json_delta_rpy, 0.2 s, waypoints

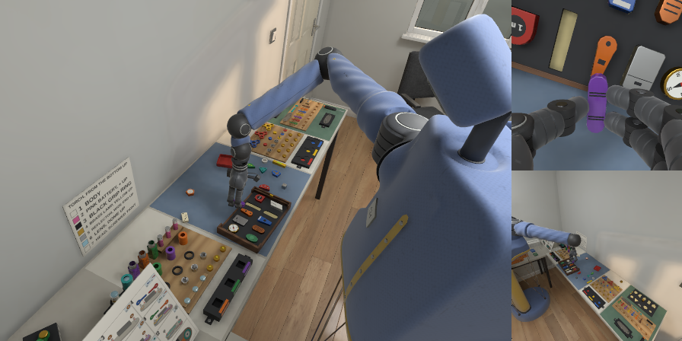R 527 -506 895, 1 0 -100, 12 99 0, 16, tips 0 -20 177, 15 19 178, -15 19 179. Base. Camera 383 504 1901, 6 -77 -63, -99 -14 7

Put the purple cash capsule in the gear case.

{"arm": {"position": {"x": -56.9, "y": -3.4, "z": -3.6}, "rotation": {"roll": -0.2, "pitch": 0.5, "yaw": -9.5}, "grip": 0.01, "thumb": {"thumb_x": 0.0, "thumb_y": 5.7, "thumb_z": -1.8}, "index": {"index_x": 0.0, "index_y": -4.6, "index_z": -1.3}, "middle": {"middle_x": 0.0, "middle_y": -4.6, "middle_z": -1.3}}}
